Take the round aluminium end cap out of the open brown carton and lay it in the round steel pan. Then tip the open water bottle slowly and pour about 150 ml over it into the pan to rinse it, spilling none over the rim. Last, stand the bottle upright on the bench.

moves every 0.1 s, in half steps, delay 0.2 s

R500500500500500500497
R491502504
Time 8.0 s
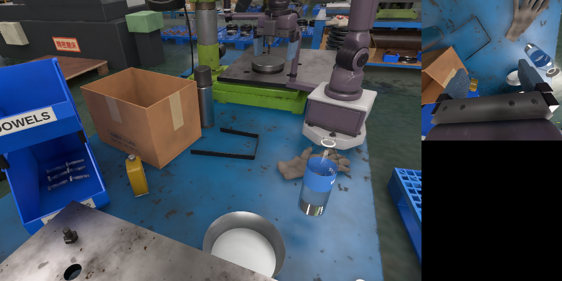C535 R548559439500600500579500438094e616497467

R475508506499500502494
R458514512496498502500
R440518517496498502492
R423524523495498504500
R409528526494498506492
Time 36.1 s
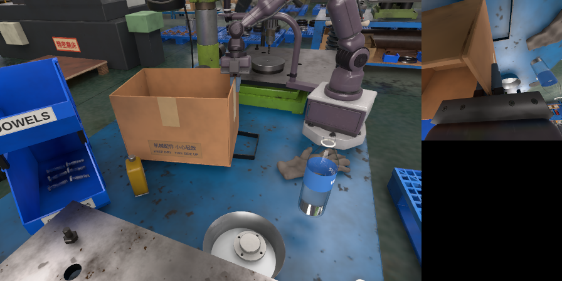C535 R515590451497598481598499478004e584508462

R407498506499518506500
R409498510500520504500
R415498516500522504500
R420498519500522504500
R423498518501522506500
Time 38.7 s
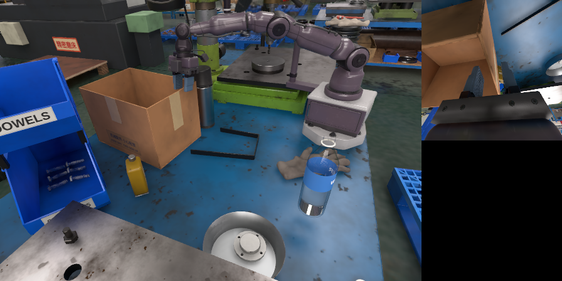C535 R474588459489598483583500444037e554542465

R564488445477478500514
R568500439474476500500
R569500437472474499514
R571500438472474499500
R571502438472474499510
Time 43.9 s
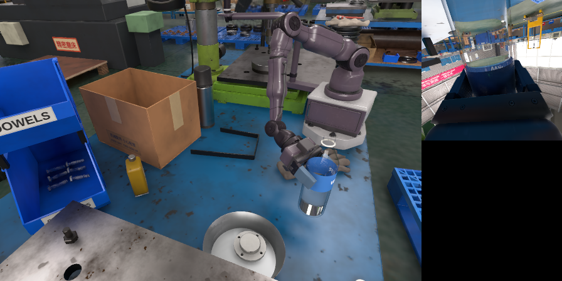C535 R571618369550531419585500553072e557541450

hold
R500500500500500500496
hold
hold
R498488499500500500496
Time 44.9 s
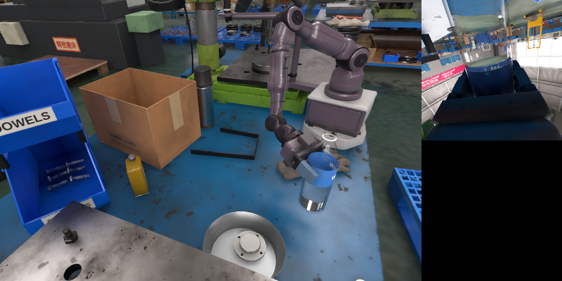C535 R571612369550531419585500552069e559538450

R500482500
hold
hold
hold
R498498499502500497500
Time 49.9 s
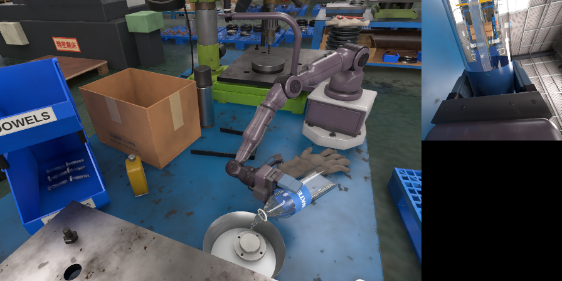C535 R552626359576500435500400500069e558580432

R500498500
hold
R500498500501500498500
R500498500
hold
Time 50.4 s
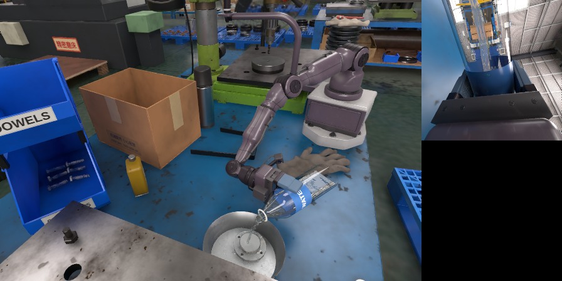C535 R552626359576500435499400499069e558580432

hold
hold
R500498500501500498500
hold
hold
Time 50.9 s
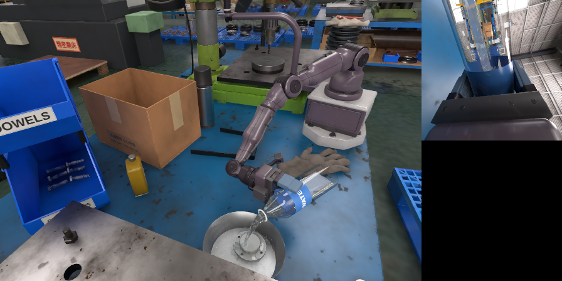C535 R552626359576499435498400499069e558580432

R498498499
hold
R500498500501500498500
hold
hold
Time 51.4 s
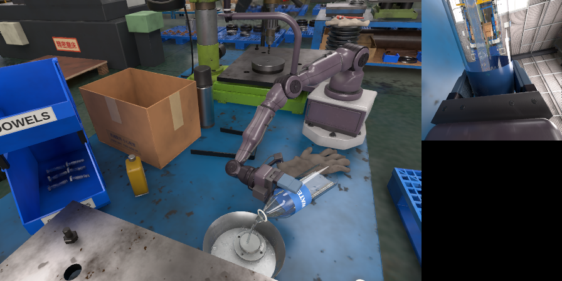C535 R552625359576499435497400498069e558580432

R500498500499500497500
hold
R500498500501500498500
hold
hold
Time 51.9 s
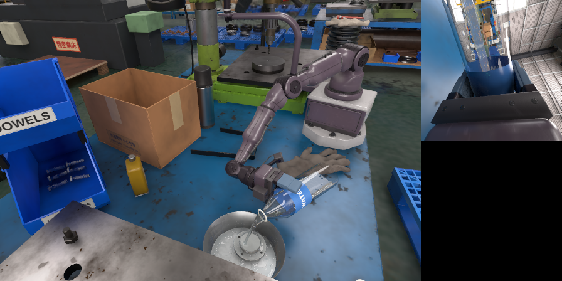C535 R552625359576498435496400498069e558581432

hold
R500498500
R500498500501500498500
hold
hold
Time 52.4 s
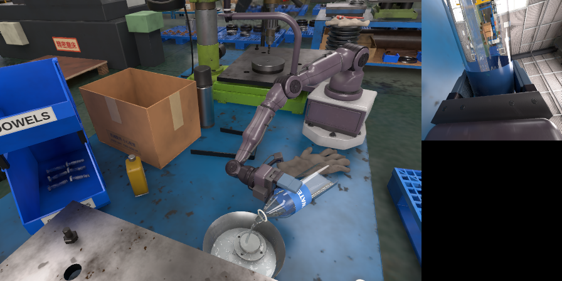C535 R552625359576499435496400497069e558580432

R500498500
hold
R500498500501500498500
hold
hold
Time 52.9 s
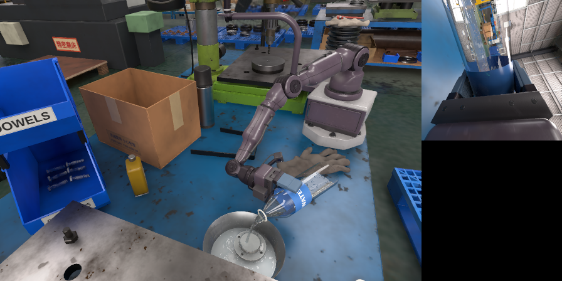C535 R552625359576498435495400497069e558580432

hold
R500498500
R500498500501500498500
hold
hold
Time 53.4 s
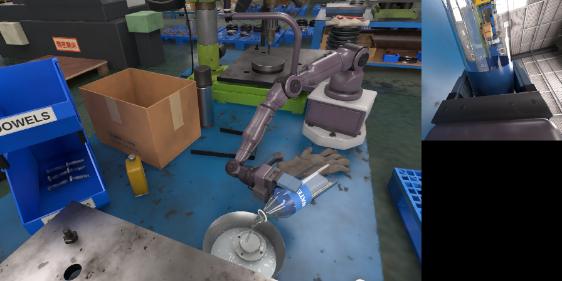C535 R552625359576498435495400497069e558580432

hold
hold
R500502500498500503500
R500504500496500507500
R502508501493500512500
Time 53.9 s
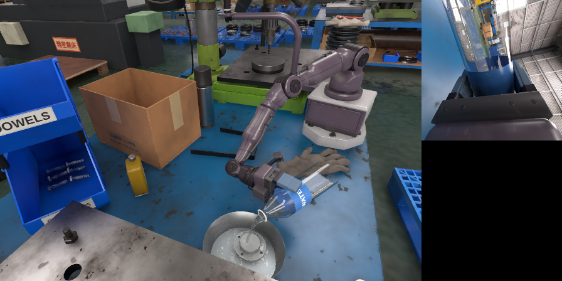C535 R552625359576498435496400497069e558580432

R503510499490500517500
R502510501487500520500
R500508500487500520500
R498506499490500517500
R500504500493500512500
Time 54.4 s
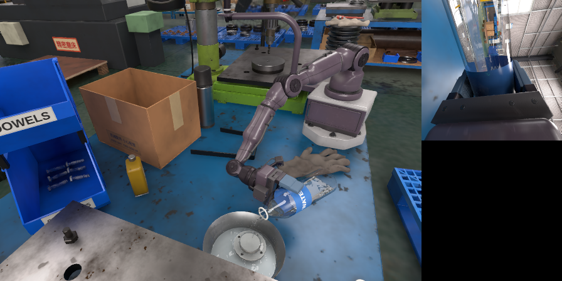C535 R552627359576505435512401507069e558579432

R500504500496500507500
R500502500498500503500
R500500500
hold
hold
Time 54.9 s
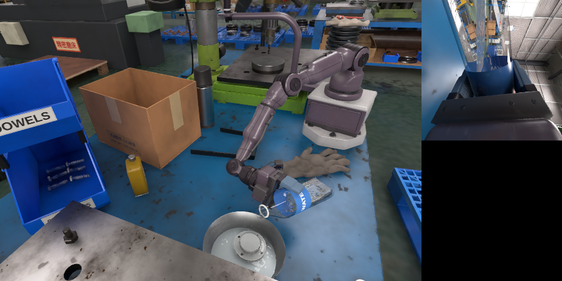C535 R552628359576507435519403511069e558579432

hold
hold
hold
hold
hold
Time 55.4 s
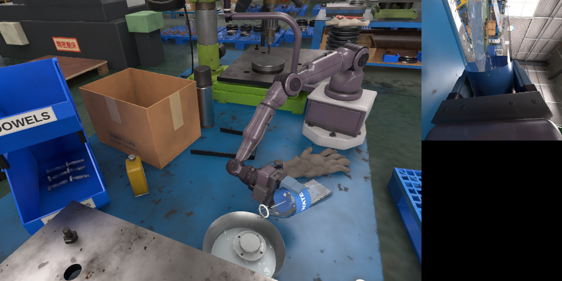C535 R552628359576507435519402511069e558579432

hold
hold
hold
hold
hold
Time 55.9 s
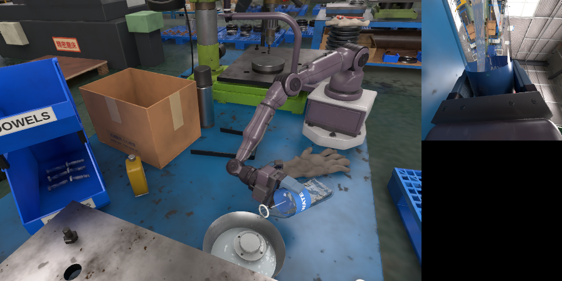C535 R552628359576507435519402511069e558579432

hold
hold
hold
hold
hold
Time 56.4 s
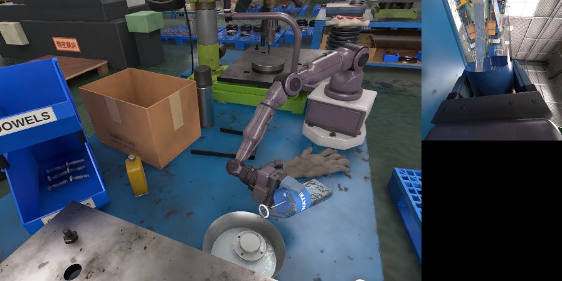C535 R552628359576507435519402511069e558579432

hold
hold
hold
hold
hold
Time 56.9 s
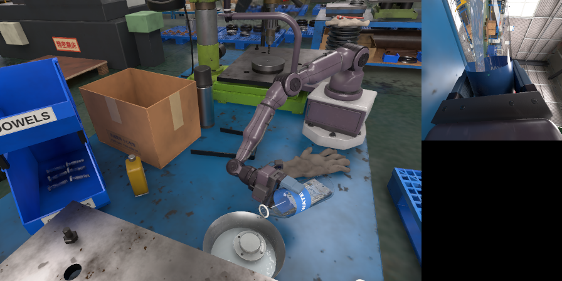C535 R552628359576507435519402511069e558579432

hold
hold
hold
hold
hold
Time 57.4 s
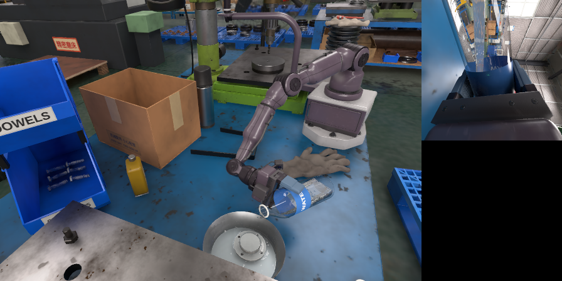C535 R552628359576507435519402511069e558579432

hold
hold
hold
hold
hold
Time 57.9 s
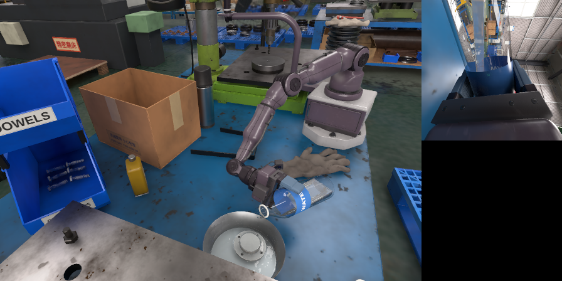C535 R552628359576507435519402511069e558579432

hold
hold
hold
hold
hold
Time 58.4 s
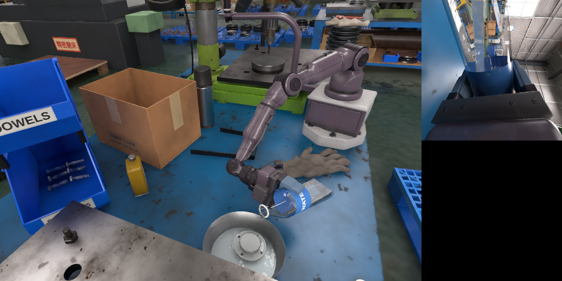C535 R552628359576507435519402511069e558579432

hold
hold
hold
hold
hold
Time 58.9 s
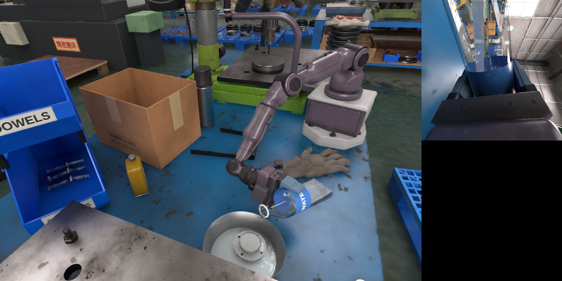C535 R552628359576507435519402511069e558579432

hold
hold
hold
hold
hold
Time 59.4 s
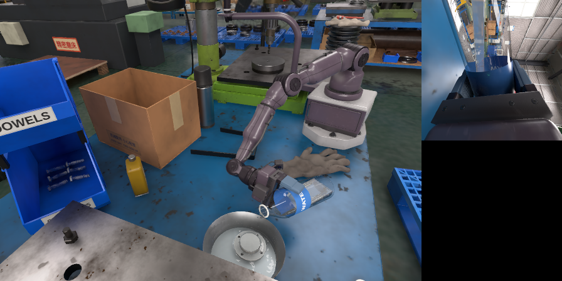C535 R552628359576507435519402511069e558579432

hold
hold
hold
hold
hold
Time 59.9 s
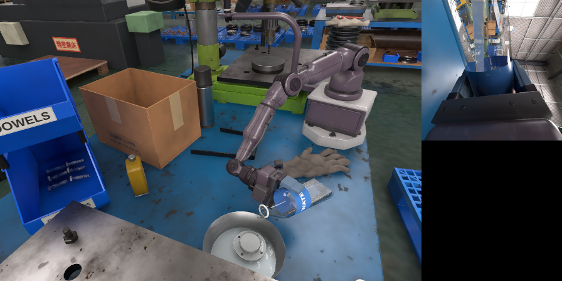C535 R552628359576507435519402511069e558579432

hold
R500496500497500501500
R502492501495500504500
R505488503496500507500
R507482504494500510500e498464499
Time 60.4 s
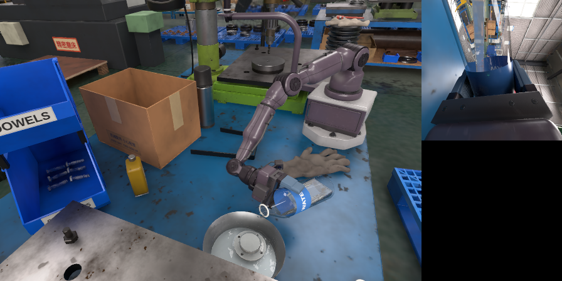C535 R552628359575507435520403513069e558579432

R509478505492500514500
R510474506490500517500
R512472507489498519500
R512470507489498519500
R512470507489500519500
